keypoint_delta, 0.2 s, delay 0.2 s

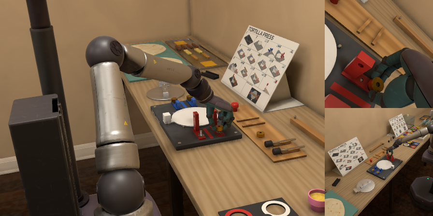R 157 632 1304, -2 100 0, 95 2 31, 19, tips 15 30 124, 24 63 125, 6 64 125, -10 43 56, -22 42 51. Base. Camera 682, -3 39 92, 100 7 0

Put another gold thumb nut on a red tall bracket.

R499500500517500525486499477t501509498i499496499m500495498r500500500l501499501
